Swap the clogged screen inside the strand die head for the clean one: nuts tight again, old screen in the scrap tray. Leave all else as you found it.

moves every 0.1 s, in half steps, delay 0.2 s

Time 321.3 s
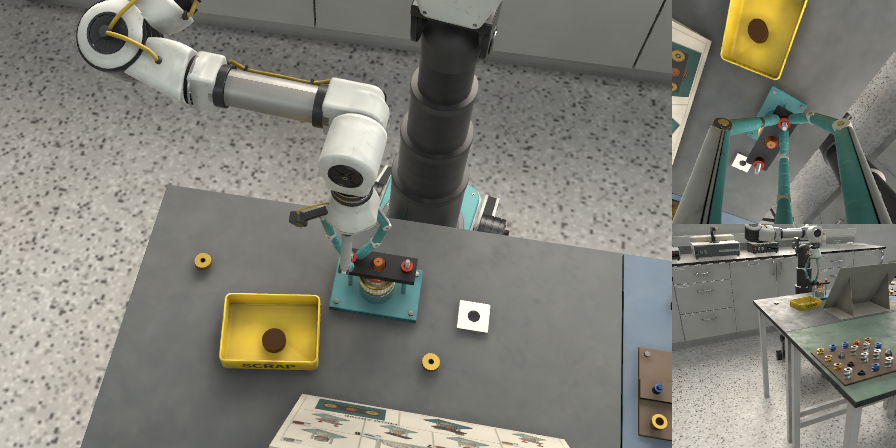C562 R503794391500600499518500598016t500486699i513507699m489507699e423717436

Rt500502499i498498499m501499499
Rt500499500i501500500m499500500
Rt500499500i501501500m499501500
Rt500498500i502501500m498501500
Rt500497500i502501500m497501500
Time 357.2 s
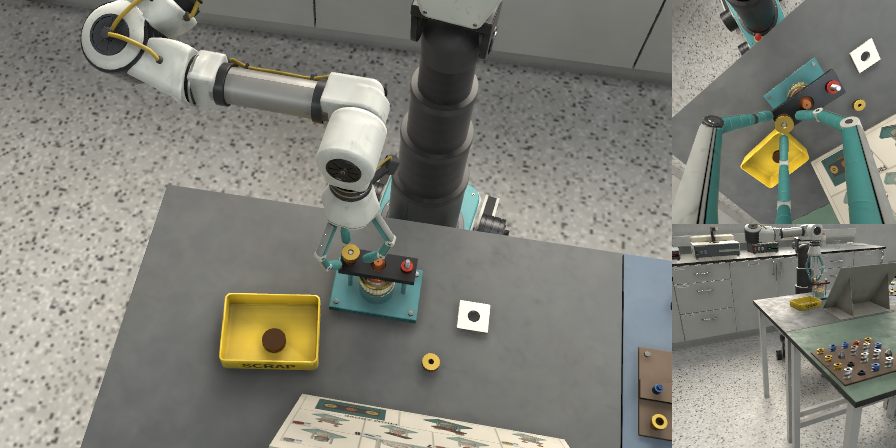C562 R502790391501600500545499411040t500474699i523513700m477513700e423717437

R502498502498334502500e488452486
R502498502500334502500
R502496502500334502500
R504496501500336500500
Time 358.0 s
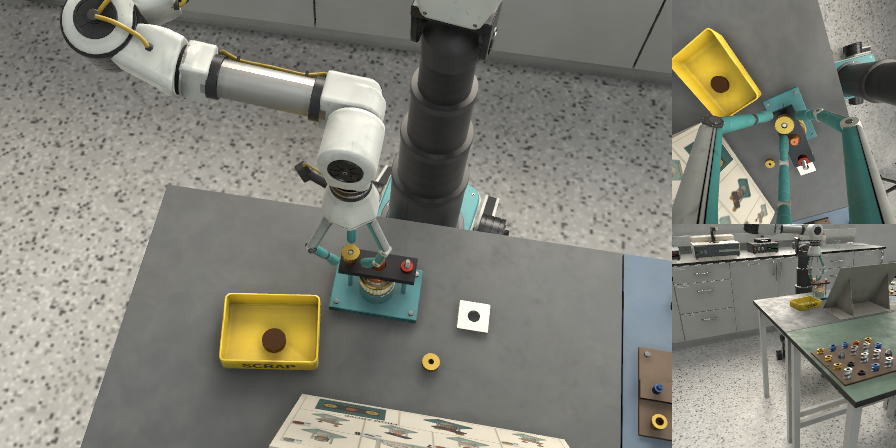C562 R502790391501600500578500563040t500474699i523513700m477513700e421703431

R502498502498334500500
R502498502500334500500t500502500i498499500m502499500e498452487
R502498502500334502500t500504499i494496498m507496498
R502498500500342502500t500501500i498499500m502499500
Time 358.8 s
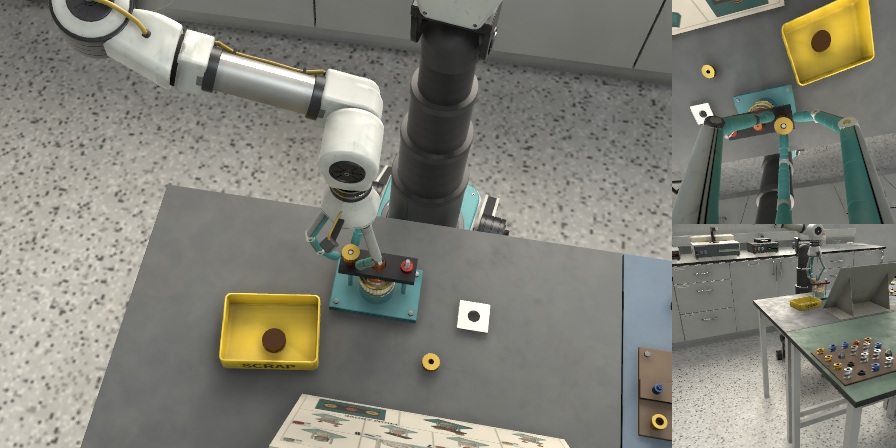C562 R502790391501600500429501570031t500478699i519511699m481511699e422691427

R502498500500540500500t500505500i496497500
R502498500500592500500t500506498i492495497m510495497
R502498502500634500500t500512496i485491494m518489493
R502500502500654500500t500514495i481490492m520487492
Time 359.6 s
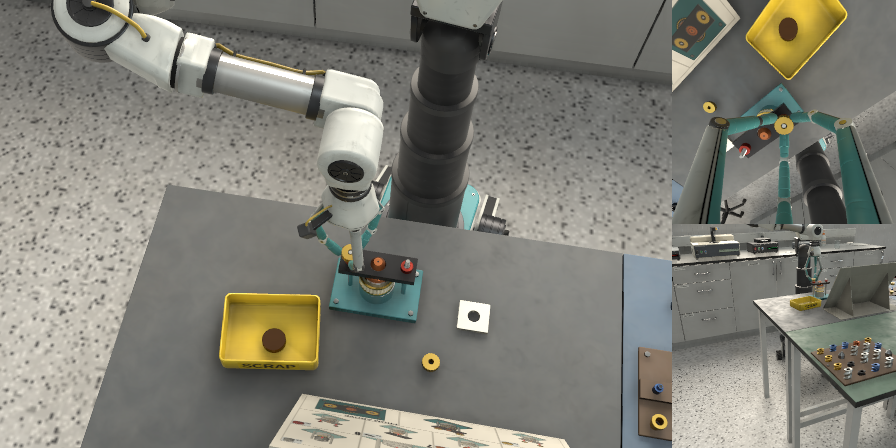C562 R502790391501600499502501600024t500482699i516508699m484510699e421698430

R504498501500664500500i473488489m526483489
R504498501500664500500t500518494
R504498501500664500500e499538520
R504498501500664500500
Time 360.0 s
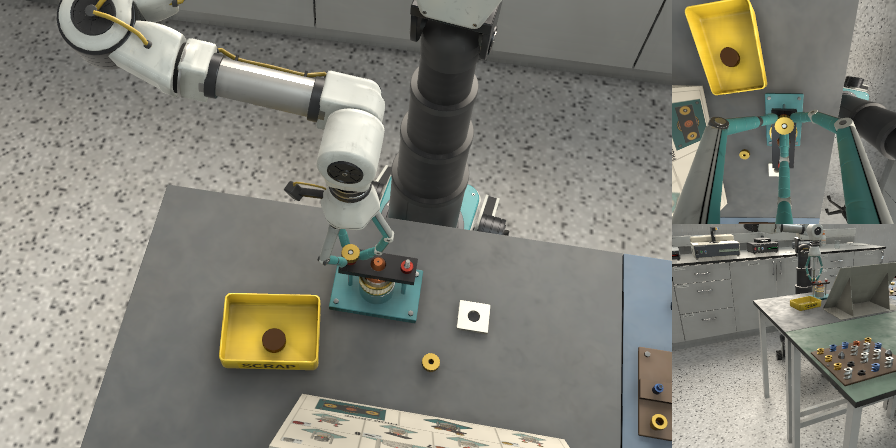C562 R502791391500600500579500562024t500483698i516509699m484510699e421705432

R502498500500664500500i472489489
R502498500500664500500
R502498500500664500500
R502498498500664500500e504540521
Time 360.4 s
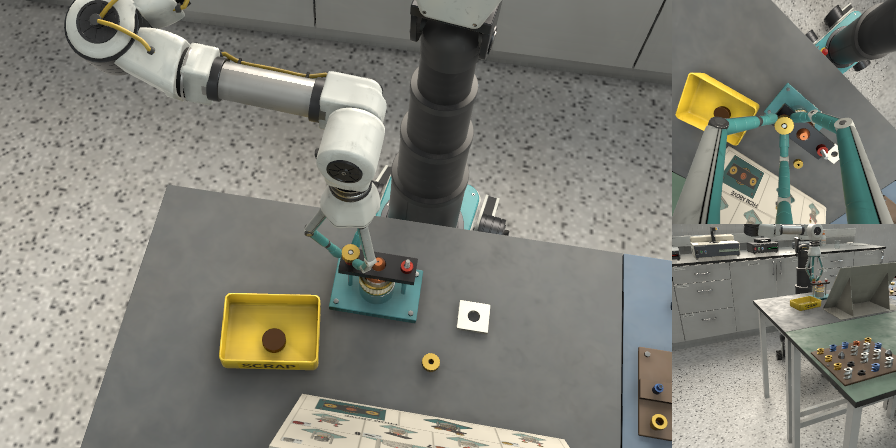C562 R502791391501600500598499478024t500482698i516509699m484510699e422712435

R502498498500664500500
R502498498500664500500
R502498498500664500500
R502498498500664500500e510544522
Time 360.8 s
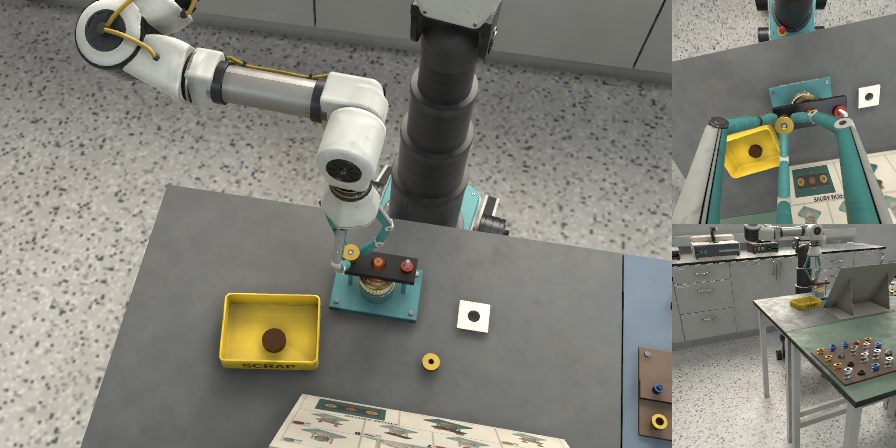C562 R502791391501600500545499411024t500482698i516509699m484509699e424719438

R500498500500664500500
R500498500500664500500i472490488m526485489
R500498500500664500500
R500498500500664500500e518548525
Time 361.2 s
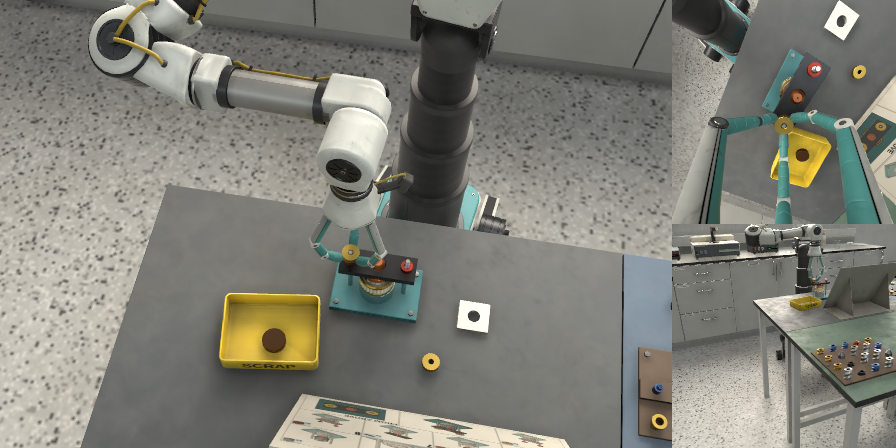C562 R502791391501600499459500409024t500482698i516509699m483509699e426727441

R500498500500664500500
R500498502500656500500
R500498502500614500500
R502498502500568500500
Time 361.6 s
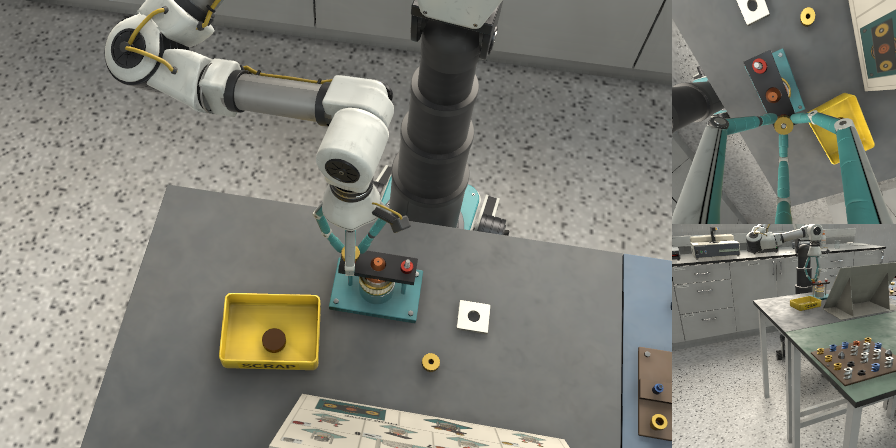C562 R502791391500600500404500474024t500482698i515509699m483509699e430735444

hold
hold
R502498502500502500500i473489489m527487489
hold
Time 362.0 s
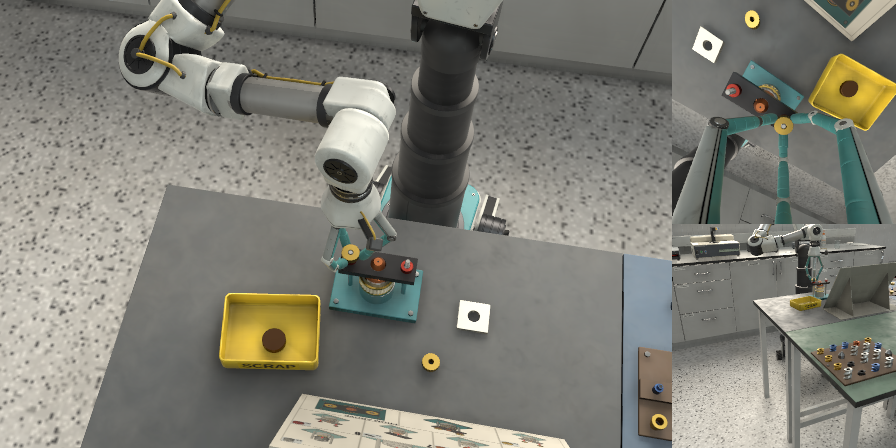C562 R502791391501600500401501513024t500482698i515510699m483509699e432738446

Rt500513496i479492492m521490492
R502498502500498500500t500505499i493497498m507496498
R502498502500494500500t500499500i501500500m499500500
R502498502500480500500t500499500i501501500e489486496
R502498502500458500500t500499500i501501500m499501500
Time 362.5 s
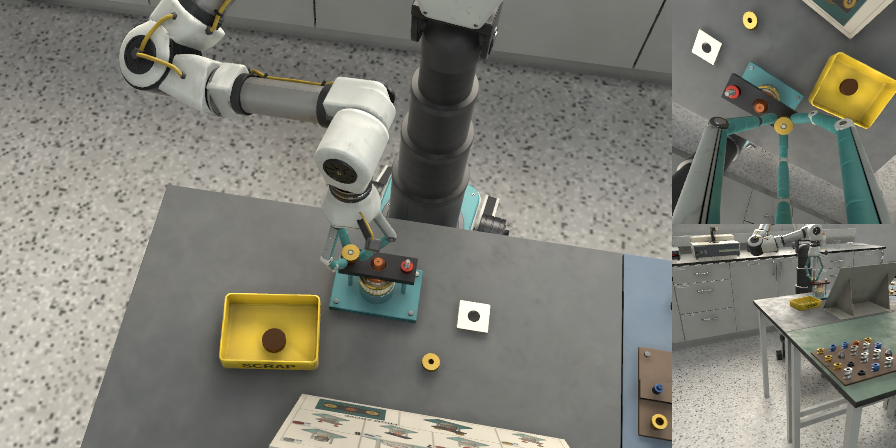C562 R502791391501600500401501513026t500481699i516510699m482509699e432738446

R502498502500420500500t500498500i501501500m498501500
R504498503500382500500t500495500i505503500m496503500
R504498503498354502500t500494500e473448481
R504496501498342500500t500496500i504502500m498503500
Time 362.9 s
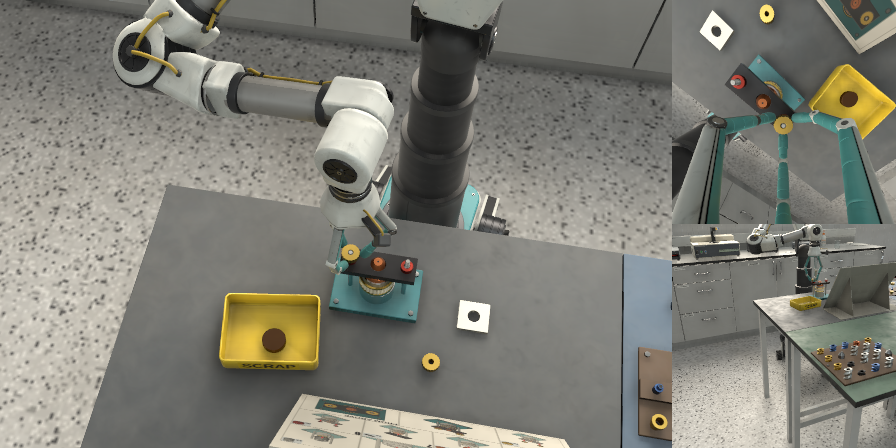C562 R502791391501600500402501478032t500477699i518511699m479510699e429734444

R502498500500336500500t500499500
R502498500500336500500i501500500
R502498500500334500500
R502498502500334500500e480448484
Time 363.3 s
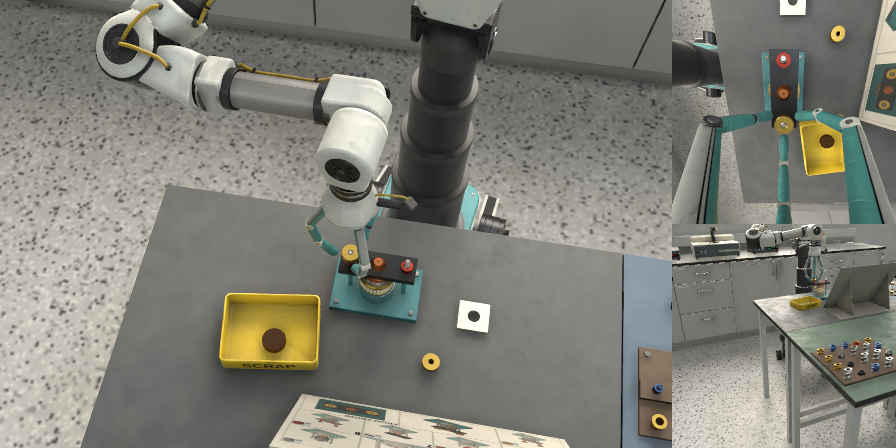C562 R502791391501600500454500411040t500474699i522513699m477513700e426726441

R502498502500334500500
R502498500498336500500
R504498501498336500500e484448485
R504498501498334502500
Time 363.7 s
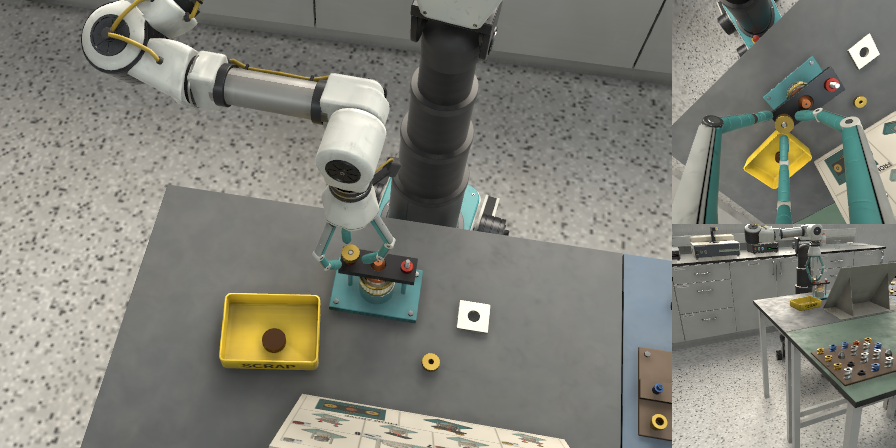C562 R502791391501600500540499408040t500474699i522513699m477513700e423718438

R502496500500334502500
R502498500500334502500
R502498500500334502500
R502498502500334500500
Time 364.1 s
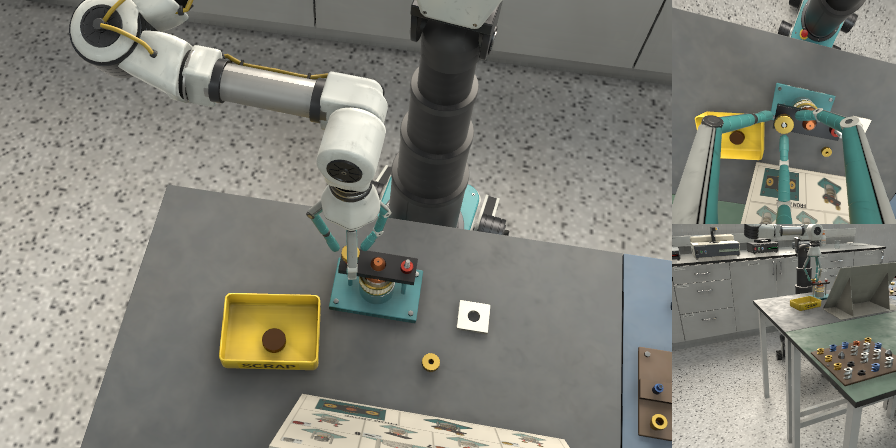C562 R502791391500600499597499474040t500474699i522513699m477513700e422711435

R504498503500334500500
R504496503500334500500e492450486
R504498501498334500500
R502498500498334502500t500502500i498499500m502499500
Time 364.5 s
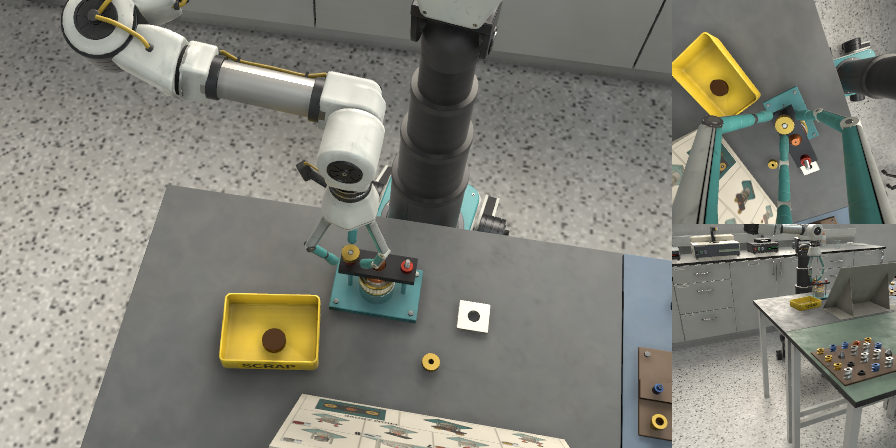C562 R502791391501600500580500559040t500474699i522513699m477513700e421705432

R502498500498334502500i497498499m504497499
R502498502500342502500t500508498i489494497m511493497
R502498502500382500500t500503500i497498500m503498500
R502498500500428500500t500507501i495497501
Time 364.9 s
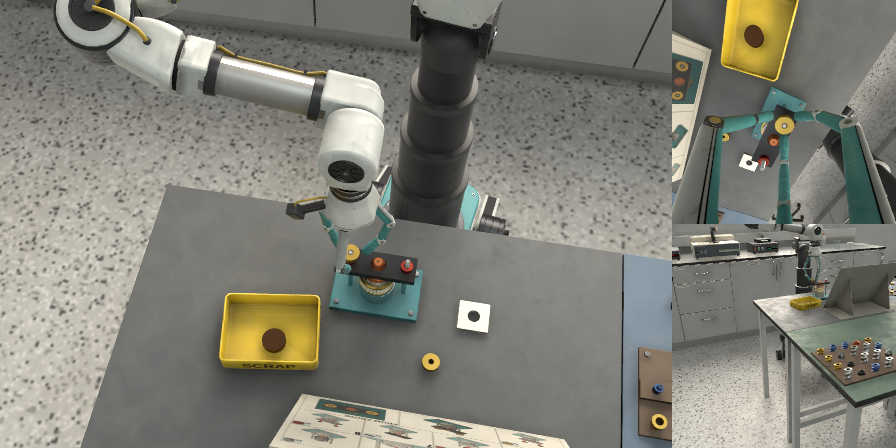C562 R502791391500600499504501600031t500477699i518511698m482510698e422698429

R502498500500464500500t500497501i502500501
R502498500500490500500t500505498i492494497m510495497
R504498503500540500500t500511495i484490493m519490493
R502498500500592500500t500510497i487492495m515492495
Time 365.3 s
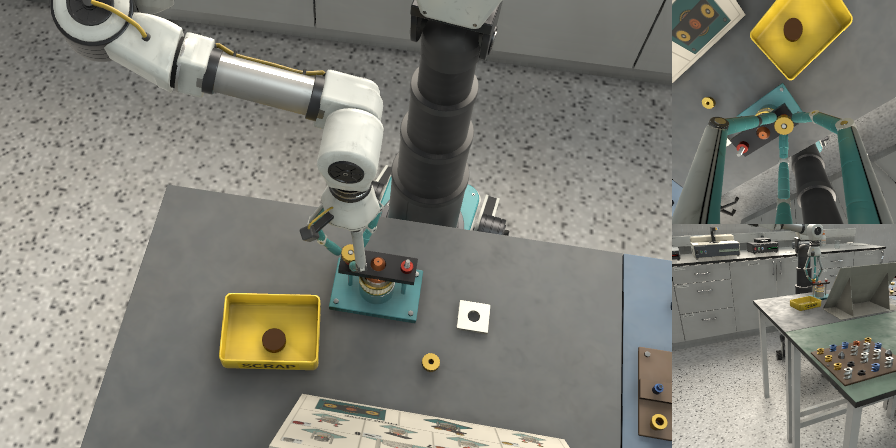C562 R502791391501600500473500596028t500480699i517510699m482510699e422695428

R502498500500634500500t500510497i484492494m516491494e495530515
R502498500500654500500i483492494m516490494
R502496500500662500500t500510497i482492494m516489494
R502498500500664500500t500511497i480491493m518488493
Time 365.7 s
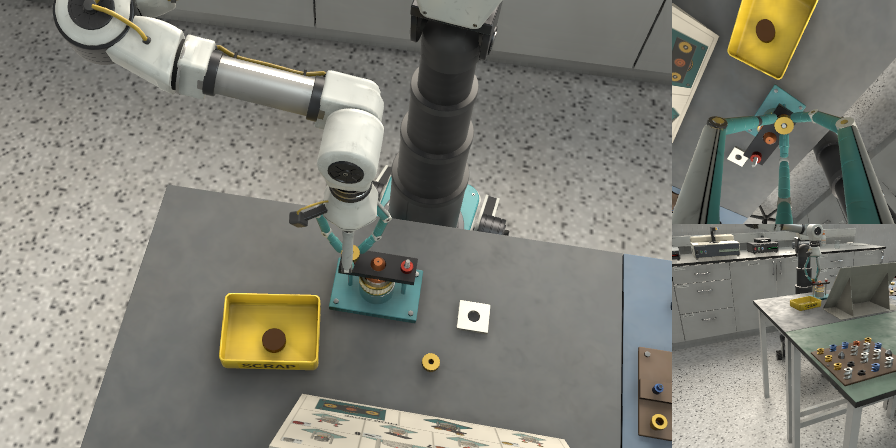C562 R502791391501600500530500595025t500482698i517509698m484510699e421700430

R502498500500664500500t500513496i478490492m520487492
R502498500502664500500t500515495i475489490m523486490e499538520
R502496500502664500500
R502496500500664500500
